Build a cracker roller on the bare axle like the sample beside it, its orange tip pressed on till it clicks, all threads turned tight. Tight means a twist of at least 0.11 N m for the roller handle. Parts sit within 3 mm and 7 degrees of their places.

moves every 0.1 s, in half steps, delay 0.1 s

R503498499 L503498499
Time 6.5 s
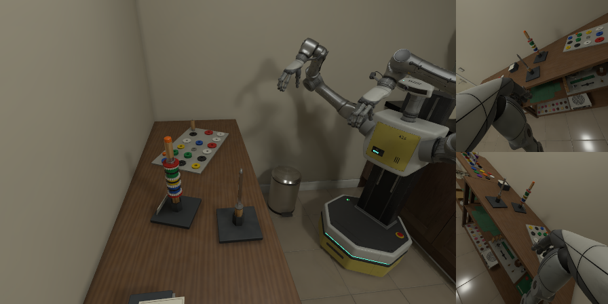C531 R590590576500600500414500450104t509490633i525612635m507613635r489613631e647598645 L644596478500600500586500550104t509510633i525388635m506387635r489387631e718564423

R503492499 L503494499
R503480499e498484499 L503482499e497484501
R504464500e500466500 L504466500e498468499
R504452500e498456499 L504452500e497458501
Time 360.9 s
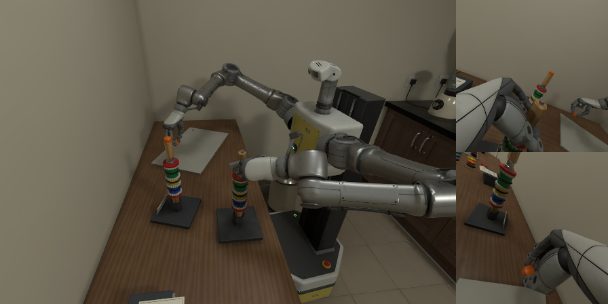C531 R441633493500600500437500422016t516533634i526564636m506565635r489547560e504574587 L512605406467547582593500538019t516475622i517427624m507453580r489457571e633582344

R562448428498508499500t500515496 Lt501495500i501505500
R562448428498508499500t500515496e498460454 Lt501495500i501505500
R562450428500510500500t500515496 Lt501495500i500501500
R563450426500510500500t500515496 Lt500499500i500501500
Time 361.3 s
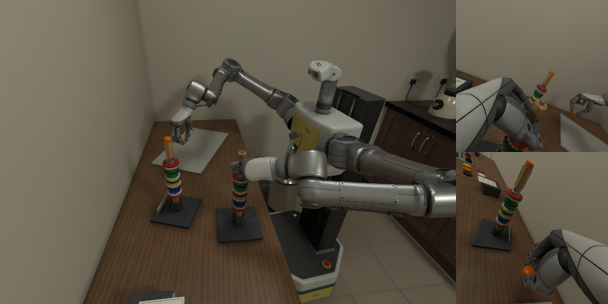C531 R456621475500600500431500428016t516533635i526564636m506565635r489547560e504566579 L512605406467547582593500538012t516469623i518430624m507453580r489457571e633582344

R562450428500508500500t500515496 Lt500496499i500505498m500500499r500500499
R561450430498508499500t500515496e504460437 Lt500493497i501509496m500500496r500500497
R562450428498508499500t500515496 Lt501491497i502511495
R565450427500510500500t500515496 Lt501491497i502510496m500500496r500500497
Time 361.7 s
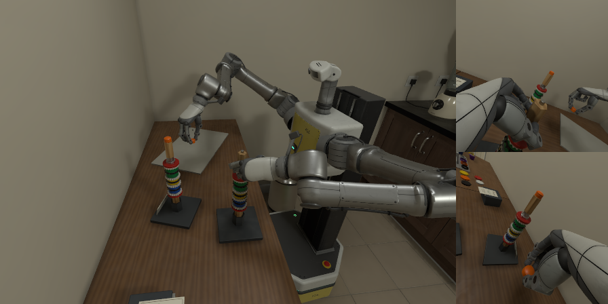C531 R468611459500600500426500432016t516533635i526564636m506565635r489547560e505557566 L512605406467547582593500538010t517469622i518431623m507453577r489457569e633582344

R565450427500510500500t500515496 Lt501491498m500500497r500500497
R562452428500508500500t500515496 Lt500491498m500500497r500500497
R562452428500508500500t499515496e521458421 Lt500491498m500500497r500500497
R562452428500510500500t499515496e528458420 Lt500491497m500500497r500499497
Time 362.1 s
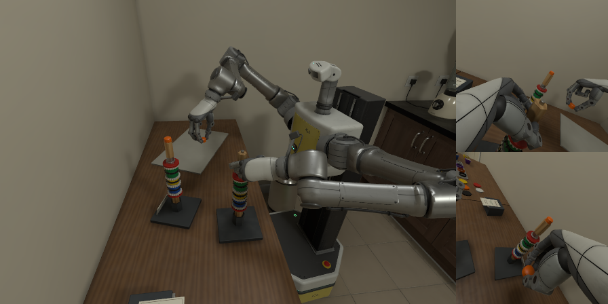C531 R480602445500600500422500437016t516533635i526564636m506565635r489547560e508549551 L512605406467547582593500538010t517469622i518431623m507453573r489457565e633582344

R565452427499510502500t499515496e529462418 Lt500491497m500500497r500499497
R565454427497508501500t499515496e532468418 Lt500491497m500500497r500499497
R563454426498508499500t499515496i498490497 Lt500491498m500499497
R565456427500510500500t499515496 Lt500491498r500499498
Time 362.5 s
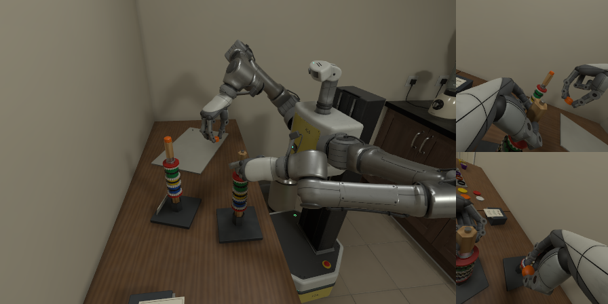C531 R495592426500600500418500443016t516532635i526564636m506564635r489547560e515541534 L512605406467547582593500538011t517469622i518431623m507452569r489455561e633582344

R566458425499510502500t499516496 Lt500491498
R565462427499508502500t499516496i498491497 Lt500491497m500499499r500498499
R560472433500508500500t499516496e546488420 Lt500491497
R552484441498506499500t499516495e544492428 Lt500491497
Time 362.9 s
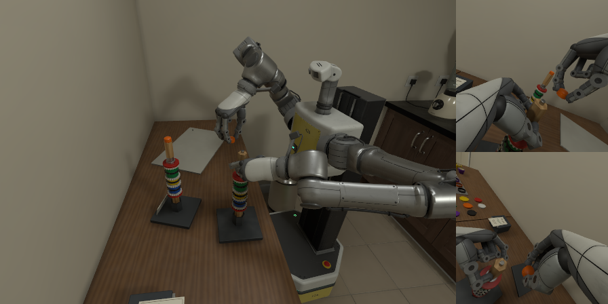C531 R506585412500600500414500448016t515532635i526564636m506564635r489547560e525537516 L512605406467547582593500538011t517468622i518431623m507451568r489453560e633582344

R539496457499504502500t499516495e528500447 Lt500491497
R526504475t499516495e513506464 Lt500491497
R512504490t499516495e504506482 Lt500491497
R504502500498500499500t499516496e502504492 Lt500491498
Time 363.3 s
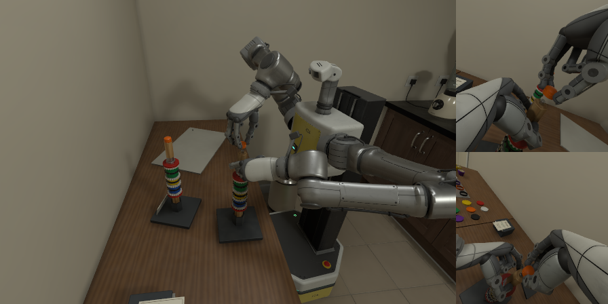C531 R512586405499600501413500450016t516532635i526564636m506564635r489547560e530537509 L512605406467547582593500538011t517468622i518431623m507451567r489453560e633582344

Rt499516496 Lt500491498
Rt499516496 Lt500491498
Rt499516495 Lt500491497
Rt499516495 Lt500491497
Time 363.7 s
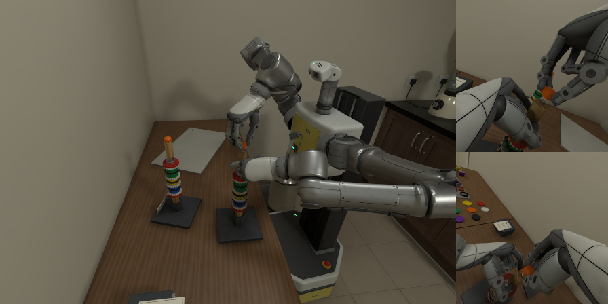C531 R512586405500600500413500450016t515532635i526564636m506564635r489547560e530537509 L512605406467547582593500538011t517468622i518431623m507451567r489453560e633582344

Rt499516495 Lt500491497
R502498505t499516495 Lt500491497
Rt498516496 Lt500491497
Rt498516496 Lt500491497
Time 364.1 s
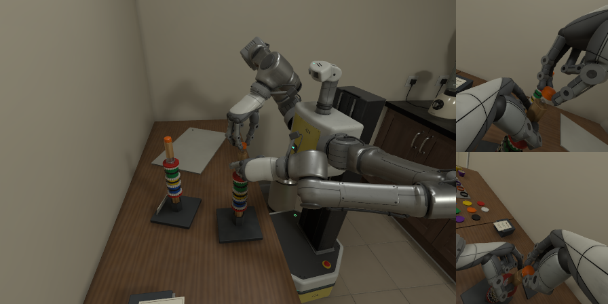C531 R512586405500600500413500450016t515532635i526564636m506564635r489547560e530537509 L512605406467547582593500538011t517468622i518431623m507451567r489453560e633582344

Rt498516496 Lt500491498
Rt498516495 Lt500491498
R501502503502500496500t498516495 Lt500491498
R500510500505500489500t498516495 Lt500491497
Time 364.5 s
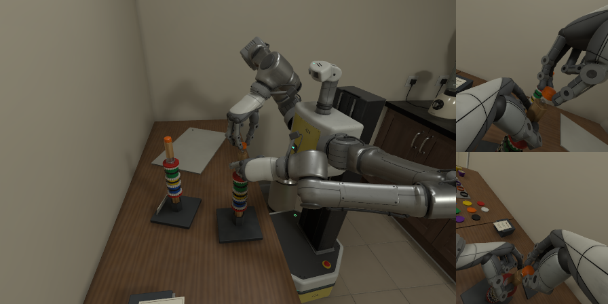C531 R512586405502600501413502450016t515532635i526564636m506564635r489547560e529537509 L512605406467547582593500538011t517468622i518431623m507451567r489453560e633582344

R500514500506500487500t498516495 Lt500491497
R502510501t498516495 Lt500491497
R503502504t498516495 Lt500491497
R503500504t498516495i498490496 Lt500491497
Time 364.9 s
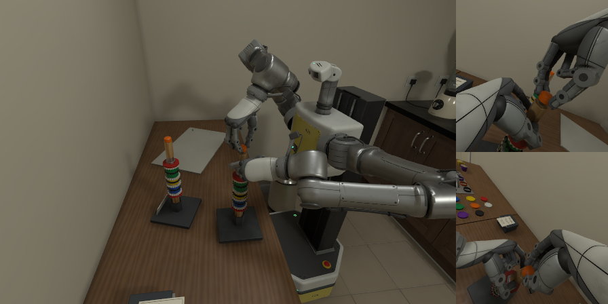C531 R512588405506600503414507450016t516532635i526564636m506564635r489547560e528539507 L512605406467547582593500538011t517468622i518431623m507451567r489453560e633582344

R501500503t498516495 Lt500491497
Rt498516496 Lt500491498
Rt498516495i498491497 Lt500491498
Rt498516495m501495498 Lt500491498
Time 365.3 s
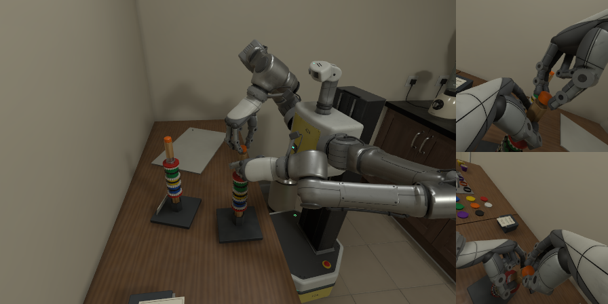C531 R512589405506600503414507450016t515532635i526564635m506564635r489547560e528539507 L512605406467547582593500538011t517468622i518431623m507451567r489453560e633582344

Rt498516495 Lt500491497
Rt499508498i499495498m500497499 Lt500491497
Rt500500501i500499500m499500500 Lt500491497
Rt500499500i500501500 Lt500491497
